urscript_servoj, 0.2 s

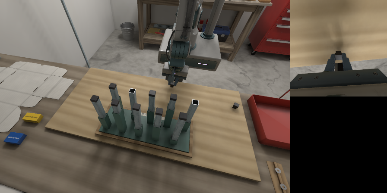R joints 9 26 6 138 -6 27 5, 351 -17 53, -18 1 -98, -3 -100 0, 20. Torso joints 571. Base. Camera 873 -30 559, -61 -16 -77, -24 97 -1
servoj([0.1545, 0.4469, 0.1086, 2.4127, -0.1104, 0.4705, 0.0824])
rq_move(209)
set_torso([0.571])
set_base([0.000, 0.000, 0.0000])

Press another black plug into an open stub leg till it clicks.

servoj([0.2111, 0.4007, 0.1194, 2.2885, -0.0997, 0.6402, 0.0122])
rq_move(255)
set_base([0.000, 0.000, 0.0003])
